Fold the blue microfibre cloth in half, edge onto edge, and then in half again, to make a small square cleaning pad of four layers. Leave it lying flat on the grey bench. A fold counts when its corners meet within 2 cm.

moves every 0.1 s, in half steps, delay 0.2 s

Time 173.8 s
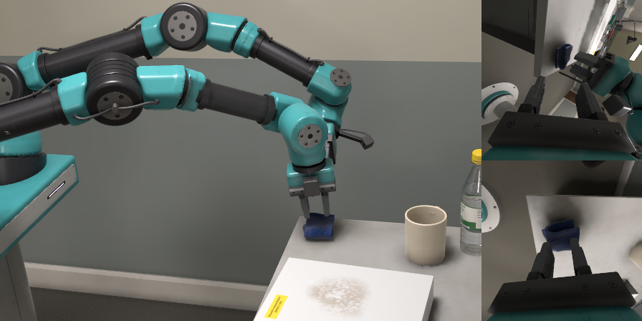C526 R526717618509600502599491489031 L532709646482551416490414450054

R501542508497508500500
R499538504
R500526500500502500500
R500512500
hold
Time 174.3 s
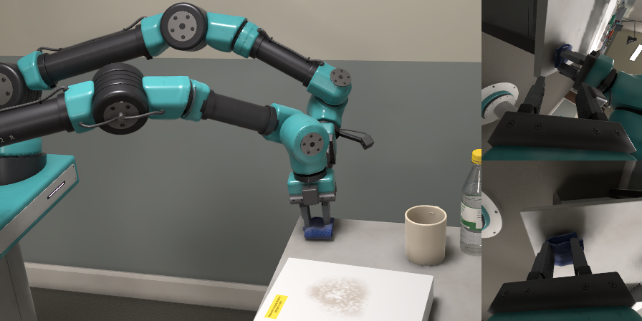C526 R526726621508600498598492482030 L532709646482551416490414450054

hold
R500502500
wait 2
R500502500500500497500
R500504500499500494500
R500504500498500489500
R500506500498500486500
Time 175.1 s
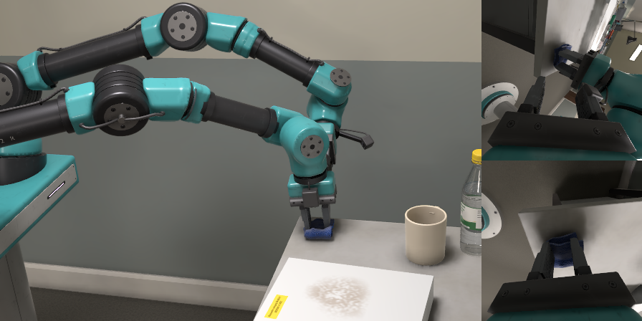C526 R526726621510600498598490482030 L532709646482551416490414450054

R500504500498500489500
R500506500498500493500
hold
R500504500501500498500
hold
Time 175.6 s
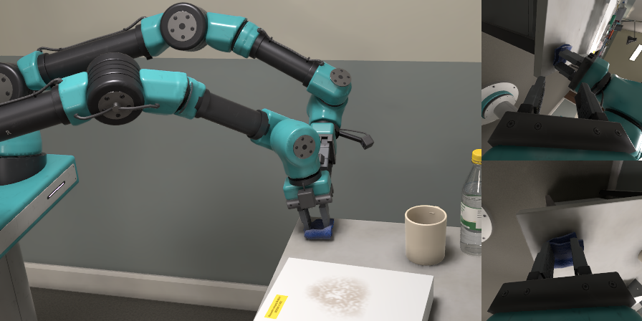C526 R526726621518598496597481482030 L532709646482551416490414450054

R500506500
hold
hold
R500498500500500503500
R501486498501500508500
R499466494503500512500
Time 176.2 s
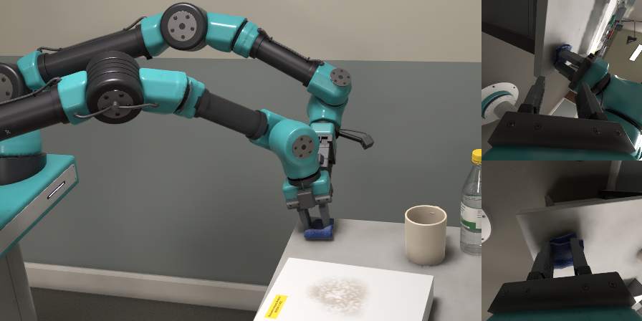C526 R526726621518598497597481482030 L532709646482551416490414450054

R497450488503500512500
R495456484501500508500
R493478482501500506500
R496492489
hold
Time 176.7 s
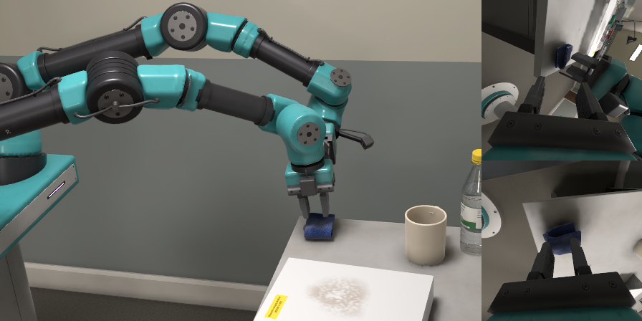C526 R526717618509600498598490482031 L532709646482551416490414450054

R500500500
hold
hold
R504504491499500502494
R510512480500500503484
R516532472502500507500
